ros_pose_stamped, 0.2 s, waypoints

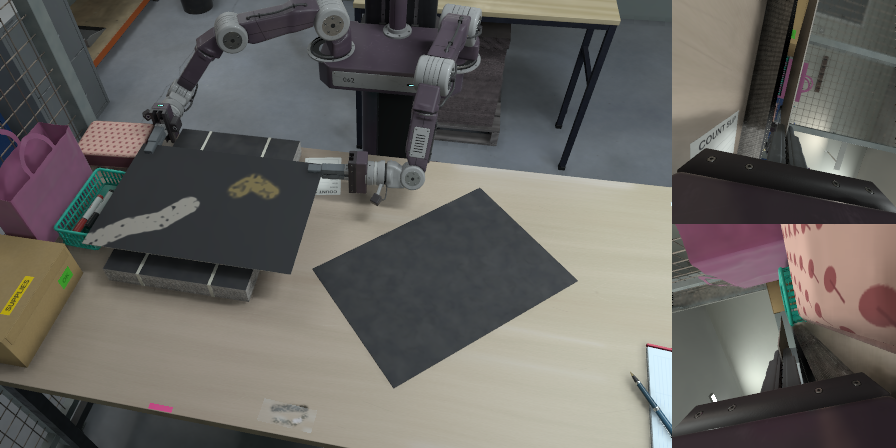R 518 -607 847, 100 6 -1, -1 0 -100, 2. L 517 -146 845, 10 -100 1, 1 1 100, 2. Camera 1551 171 1891, -63 -16 -76, -20 98 -4
right_pose: {position: {x: 0.5177, y: -0.6072, z: 0.8473}, orientation: {x: -0.517, y: 0.486, z: -0.485, w: 0.511}}
right_gripper: {position: 0.0019}
left_pose: {position: {x: 0.5170, y: -0.1461, z: 0.8448}, orientation: {x: 0.704, y: 0.037, z: 0.033, w: 0.709}}
left_gripper: {position: 0.0019}

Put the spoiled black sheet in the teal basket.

right_pose: {position: {x: 0.5166, y: -0.6071, z: 0.8514}, orientation: {x: -0.519, y: 0.484, z: -0.485, w: 0.511}}
right_gripper: {position: 0.0004}
left_pose: {position: {x: 0.5159, y: -0.1455, z: 0.8500}, orientation: {x: 0.708, y: 0.036, z: 0.032, w: 0.704}}
left_gripper: {position: 0.0003}
